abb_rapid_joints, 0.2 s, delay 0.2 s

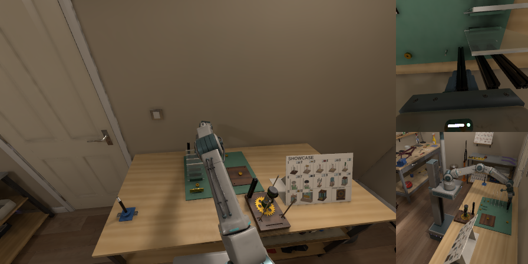R joints -13 64 -25 53 29 51 -14, 807 35 149, 28 2 -96, -5 100 1, 20. Torso joints 599. Base. Camera 12 142 810, 83 -7 -55, -9 -100 0
MoveAbsJ [-12.9,63.7,-24.7,53.3,28.6,51.4,-13.9], vmax, fine, tool0;
g_MoveTo 19.7;
Set_torso [599.3];
Set_base [0.0,0.0,0.0];

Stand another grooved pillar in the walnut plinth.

MoveAbsJ [-13.0,62.3,-24.9,53.3,28.2,52.8,-13.6], vmax, fine, tool0;
g_MoveTo 8.8;
